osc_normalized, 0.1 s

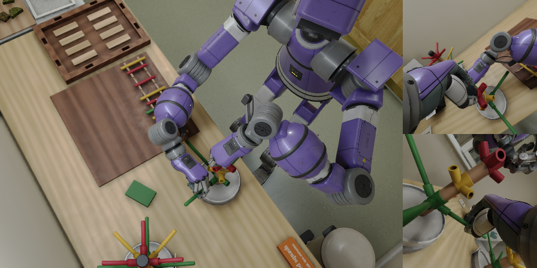R 559 63 108, 31 50 -81, -20 87 45, 5, tips 15 37 124, 23 57 125, 7 57 125, -10 43 56. L 467 62 261, -16 1 -99, -95 26 16, 23, tips 16 -24 124, 24 -61 125, 7 -63 125, -10 -43 55. Base. Camera 817 237 1266, -32 -25 -92, -72 69 6

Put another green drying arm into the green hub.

[0.000, 0.000, 0.000, 0.000, 0.000, 0.000, 1.00, 0.000, 0.000, 0.000, 0.000, 0.000, 0.000, 0.000, 0.000, 0.000, 0.000, 0.000, 0.000, 0.000, 0.000, 0.000, 0.000, 0.000, 0.000, 0.82, 0.000, 0.000, 0.000, 0.000, 0.000, 0.000, 0.000, 0.000, 0.000, 0.000, 0.000, 0.000, 0.000, 0.000, 0.000]
